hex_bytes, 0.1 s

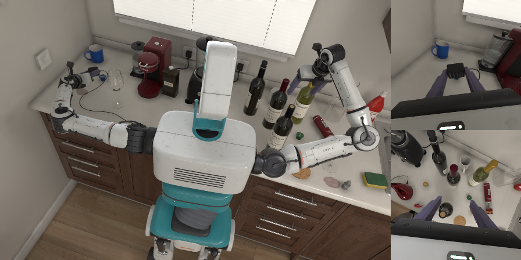R 515 774 953, -1 94 34, 100 0 2, 90. L -472 1011 1294, 18 38 91, 95 -29 -7, 53. Base. Camera 1114, 6 74 67, 100 -8 0

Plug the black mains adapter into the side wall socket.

8008008008008008004BF85880682981F88173EA8B800800800
